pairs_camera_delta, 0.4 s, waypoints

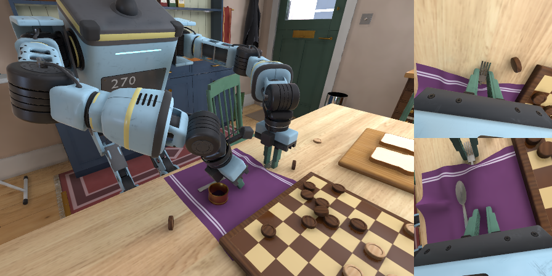R 80 117 562, 42 61 68, 60 38 -71, 16. L 198 75 645, 2 87 48, 62 37 -69, 18. Base. Camera 388, -1 -88 -48

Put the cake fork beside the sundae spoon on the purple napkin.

R: position x=+0 y=+5 z=+3 rotation rx=-0.1 ry=-0.1 rz=+0.2 | L: position x=+6 y=-2 z=+2 grip=-6 | base forward=+0 left=+0 turn_left=+0.0
